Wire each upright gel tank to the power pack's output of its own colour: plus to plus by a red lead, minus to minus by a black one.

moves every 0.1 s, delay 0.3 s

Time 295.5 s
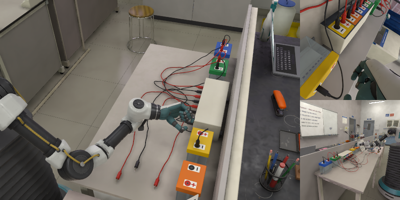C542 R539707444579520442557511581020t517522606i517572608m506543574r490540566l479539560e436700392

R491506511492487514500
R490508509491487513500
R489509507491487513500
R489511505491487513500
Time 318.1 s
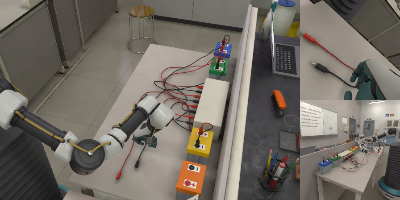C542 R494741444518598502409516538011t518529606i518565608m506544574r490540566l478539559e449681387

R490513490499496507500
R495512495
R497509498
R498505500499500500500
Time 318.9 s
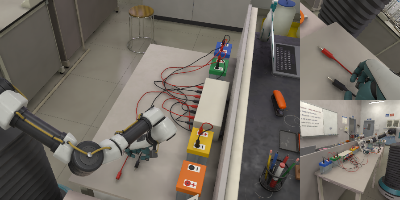C542 R486748434500600500403500526011t518529606i518565608m506544574r490540566l478539559e447684388

hold
R499499500
R500500500
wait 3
R498503499t500505500i501495500
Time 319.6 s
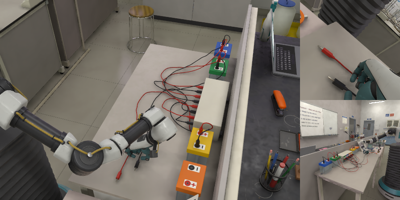C542 R487748434500600500403500526011t518529606i518565608m506544574r490540566l478539559e447685389

R497509498500501499500
R497511499i500495500
R498509499i500495500
R499505500t500501500i500495500
R499503500t500502500i501495500
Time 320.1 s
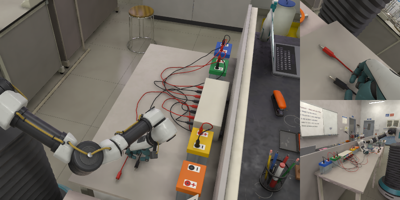C542 R486750434500600500404500526005t518532606i518562608m506544574r490540566l478539559e446686389

Rt500499500i500499500
Rt500501499i500497499m500500499r500500499
Rt501504498i501495498m500500497r500500497l501500497
Ri501495498
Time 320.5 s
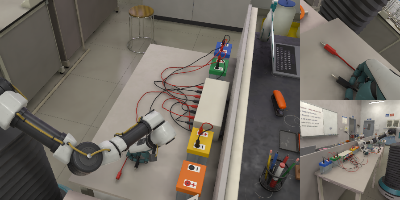C542 R486753434500600500404500527001t518534606i519557608m506544574r490540566l478539559e446687390

Rt501504498i501496498m500500497r500500497
Rt500504498i500496499m500500497r500500497l501500498
Rm500500497l501500498
Rm500500497r500500497l500500498
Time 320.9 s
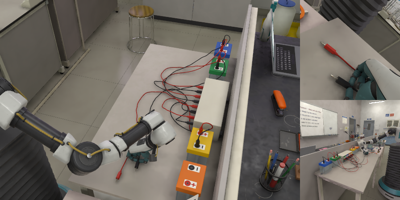C542 R486753434500600500404500527000t518536605i519554606m506544572r490540563l479539557e446688390

Ri501496499m500500497l500500498
Rt501505499m500500497r500501497l500500498
hold
Rt500505498m500500497l500501498
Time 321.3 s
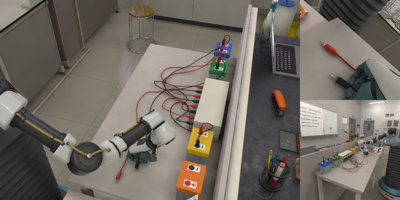C542 R486753434500600500404500527000t518536605i519554607m506544568r490540560l479539555e446687390

Ri500495498m500501498r499501499
R499499499
R499497500
R499492501r500501499l500501499
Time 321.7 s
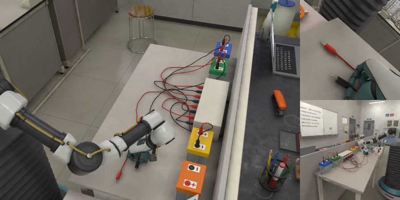C542 R486753434500600500404500527000t518536606i520554607m506544564r491541558l479540552e446687390

R500485504
R502477507500501499500
R506472511501502497500
R513469513502504494500
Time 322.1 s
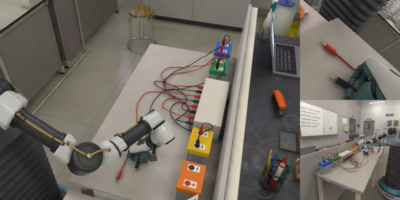C542 R486753434500600500404500527000t517536606i519554607m506545563r490542557l478541551e446687390

R518470515502507491500
R523471516503509488500
R526473516503511486500
R527475515504511485500
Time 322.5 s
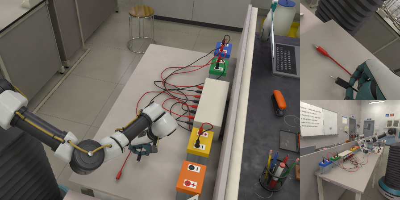C542 R489743438504600501404504529000t517536606i519554607m506545563r490542556l478541551e448682388

R527475514504512485500
R527475513504512485500
R526475513503512485500
R524476513503511485500
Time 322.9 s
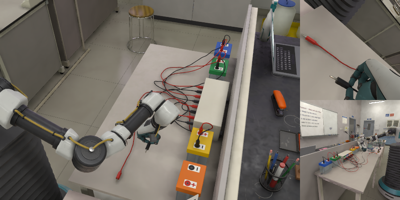C542 R500733444522598503411518543000t517536606i519554607m506545563r490542556l478541551e451676387

R523476513504512485500
R522477511504512485500
R521478510504512485500
R518480509503512485500
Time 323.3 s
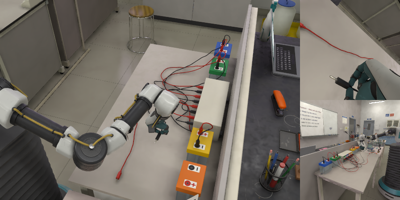C542 R512724450541591502425533557000t517536606i519554607m506545563r490542556l478541551e453672385

R517481509503512485500
R515484509503512485500
R513486508504511485500
R509489507503510485500
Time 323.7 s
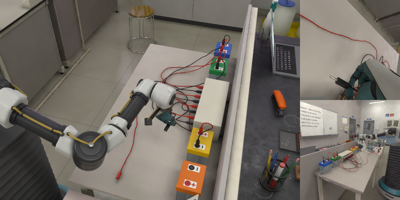C542 R521715454559581498443543570000t517536606i519554607m506545563r490542556l478541551e453669383

R507490506503509486500
R504493504503508490500
R503495503502506493500
R501497501501503495500
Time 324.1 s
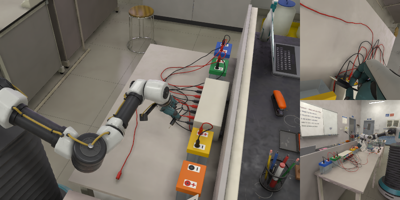C542 R527710457573568492464548580000t517536606i519554607m506545563r490542556l478541551e452670383

R499498501
hold
hold
hold
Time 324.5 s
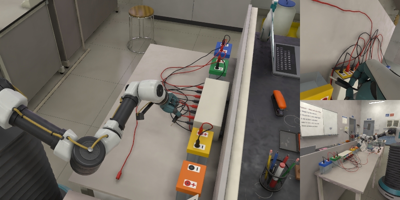C542 R529708458579560487476549584000t517536606i519554607m506545563r490542556l478541551e451674383

hold
hold
R499499500
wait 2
R498498500
hold
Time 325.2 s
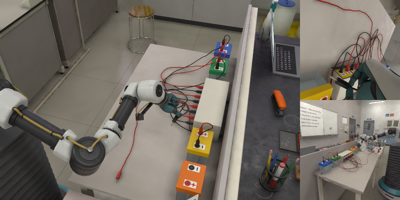C542 R529708458579560487476549584000t517536606i519554607m506545563r490542556l478541551e451674383

hold
B500500495
B500499481
B500499462
B501498448
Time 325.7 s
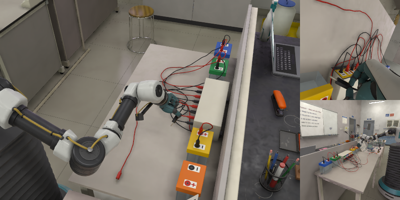C542 R529708458579560487476549584000t517536606i519554607m506545563r490542556l478541551e450674383

B501498444
B500498449
B500499464
B500500484
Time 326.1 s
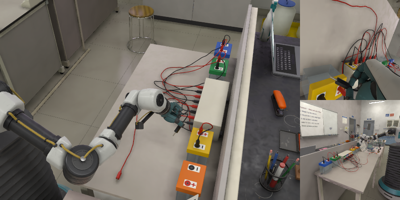C542 R531708440578560480484549585000t517536606i519554607m506545563r490542556l478541551e446674373

hold
hold
hold
hold
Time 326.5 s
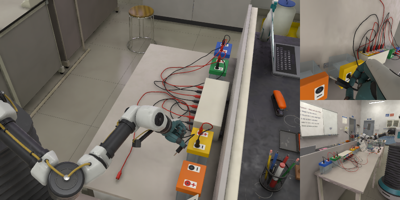C542 R531708419575560472493549587000t517536606i519554607m506545563r490542556l478541551e440674361

hold
hold
hold
R499498501500501498500
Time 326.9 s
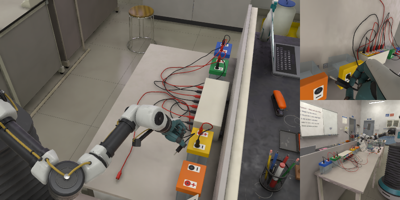C542 R531708420575560472493549587000t517536606i519554607m506545563r490542556l478541551e440674361

R499499500500502496500
R500499500501505493500
R500498499502507490500
R500498499503509487500
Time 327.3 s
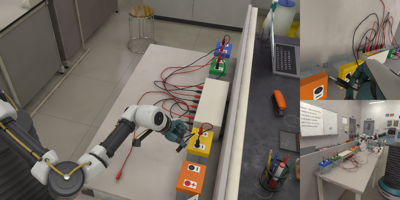C542 R531708420576559471495549587000t517536606i519554607m506545563r490542556l478541551e440674361

R501496498503509485500
R501495497504510484500
R501494496505510484500
R502493495505510485500
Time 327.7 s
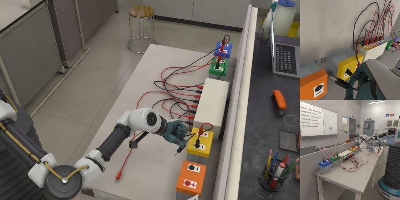C542 R532707419580548465510546588000t517536606i519554607m506545563r490542556l478541551e437676360

R503491494505510485500
R503491493506510484500
R503491491506510484500
R503492490505510484500
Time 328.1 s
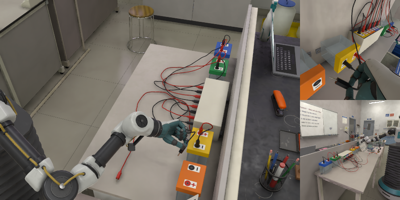C542 R533705417583534457531536588000t517536606i519554607m506545563r490542556l478541551e433682360

R504492489505510484500
R504493489506510484500
R505494489505510484500
R505496489505510485500
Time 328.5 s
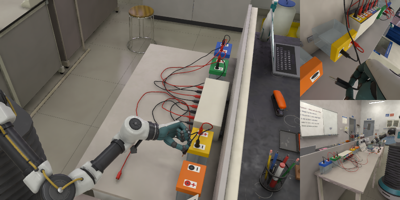C542 R535702413583521448549520585000t517536606i519554607m506545563r490542556l478541551e429688361

R505499489504510485500
R505502490504508486500
R504507492503507488500
R502510495502505492500
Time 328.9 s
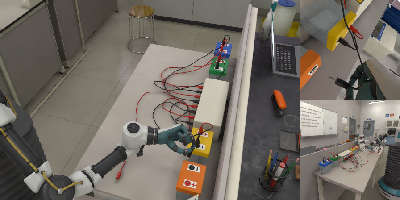C542 R537700408578509438562502578000t517536606i519554607m506545563r490542556l478541551e427695365

R501512498501503495500
R500510499
R499507500
R499502500
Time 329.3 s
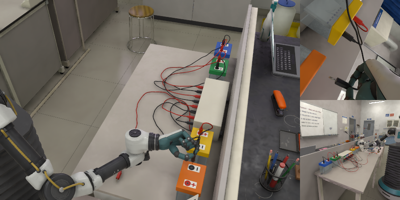C542 R539703405573501431569490572000t517536606i519554607m506545563r490542556l478541551e425700371

hold
hold
hold
hold
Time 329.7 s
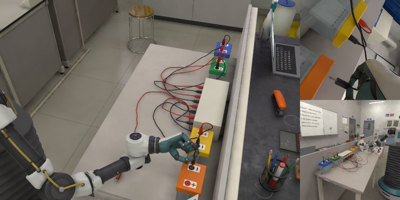C542 R539707404572500431569489572000t517536606i519554607m506545563r490542556l478541551e425701373

hold
R498497500
hold
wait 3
R499500501
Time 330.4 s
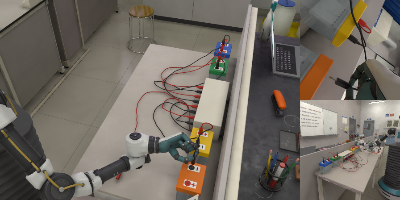C542 R539706404572500431569489572000t517536606i519554607m506545563r490542556l478541551e425701373

R498502502
R498503503
R498503502
R498503501
R498504501
R499504501
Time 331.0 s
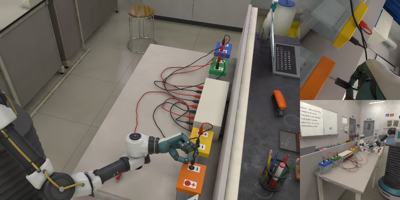C542 R539708405572500431569489572000t517536606i519554607m506545563r490542556l478541551e424702373

R499503500
R499502500
R499501500
hold
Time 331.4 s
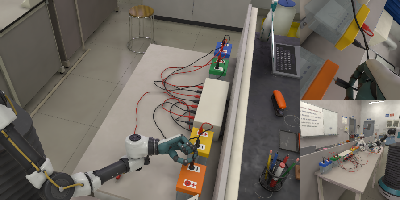C542 R539710405572500431569489572000t517536606i519554607m506545563r490542556l478541551e424703374

hold
R499502500t501507497i501494497r500501500
R498504500t502511495i502490495l500500501
R498507500t502512493i502489493
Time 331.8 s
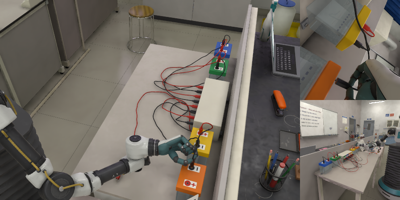C542 R539711405572500431569489572000t517536606i519554607m506545563r490542556l478541551e424703375

R498509500i502488493
R499510500t502510494i502490494
R498512500t502511495i501489494
R498513499t503511494i502488493l501500500
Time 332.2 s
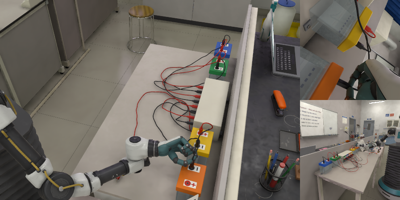C542 R538713405572500431569489572000t517538606i520553608m506545563r490543556l478541551e423703375

R499512500
R499510500t504512493i503487491l500500499
R499510500500500501500
hold
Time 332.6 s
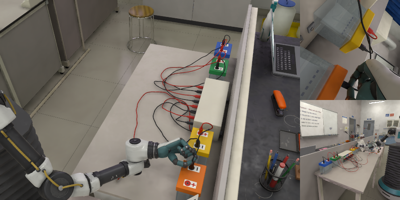C542 R538714405572499431569488572000t515538606i519554609m506545563r490543556l478541552e423704376

hold
R499506500
R499502500
R499497500
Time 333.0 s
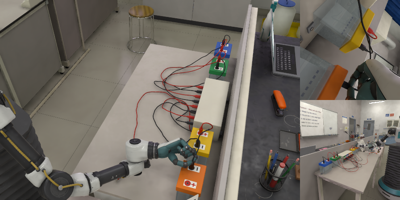C542 R538714405572499431568488572000t515538606i519554609m506545563r490543556l478541551e423704376

R499495501
R499494501
R498495501
Rt502511495i502489494
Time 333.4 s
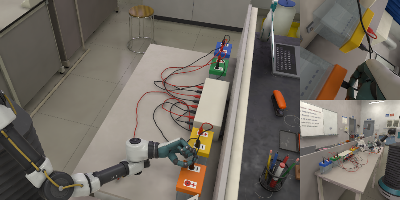C542 R539714405572501431569489572000t516538606i519553608m506545563r490543556l478541551e423704376

hold
Rt502512494i502488493
R499497501t501510494i501490493m500500501r500500501l501500501
R499499501t501503498i500499497m500499505r500500503
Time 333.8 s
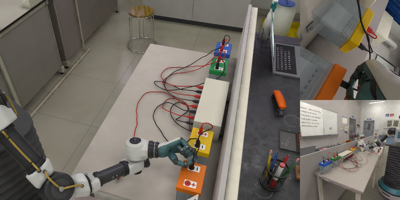C542 R538714405572500431569489572000t517538606i519553608m506545563r490543556l478541551e423704375

R498499502t500495501i498509499m500500506r500496506l501498505
R496499503t500491501i497512500m500500506r500496506l501498507
R493497506t500491501i498511501m500500506r500499506
R489495509500500501500t500495499i499505500m500499504l500500504
R486490514499498503500t500499499m500500503r500500502l500500502
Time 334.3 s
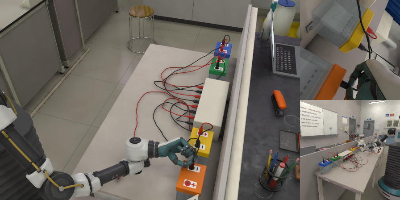C542 R538714405572500431569489572000t518536606i520555607m506544568r490542560l479541553e423704376

R485486518499496505500r500500501
R487483519498494508500m500500501
R490483518497492511500
R493484519496489514500
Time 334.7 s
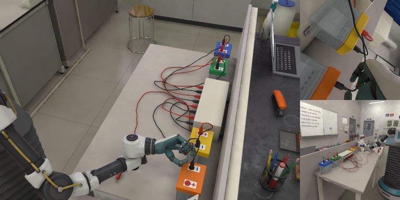C542 R535712409573501432568490573011t517529606i518565607m506544573r490540565l479539559e421705376

R493487519495487515500
R492492520495486515500
R490496519494486514500
R489500519494486514500
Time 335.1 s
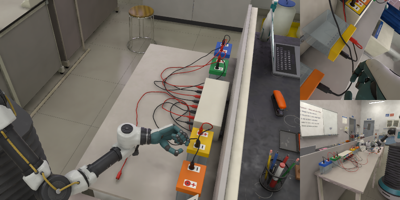C542 R531707416579509440561502580011t518529606i518565607m506544574r490540566l479539560e421704373

R488503518493486514500
R488506517493486514500
R487509516493486514500
R485511515493486514500
